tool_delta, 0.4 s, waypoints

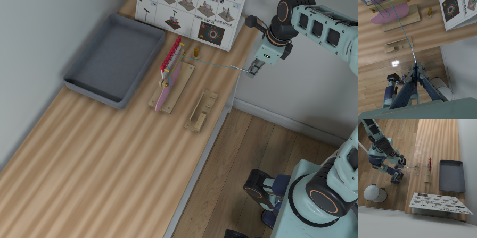R 204 851 587, -18 98 9, 42 0 91, 1. Base. Camera 1825, -2 89 45, 100 3 0

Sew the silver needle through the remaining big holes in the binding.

R513499502500500500499 B500500500
